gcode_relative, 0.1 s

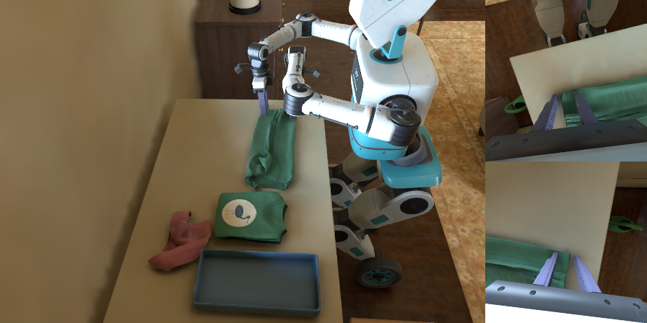R 461 -162 765, -9 8 -99, -9 -99 -7, 42. L 342 -147 765, 0 6 -100, 9 99 6, 42. Base. Camera 394 1130 1790, 9 -69 -72, -100 -9 -5

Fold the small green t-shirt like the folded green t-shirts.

G4 P0
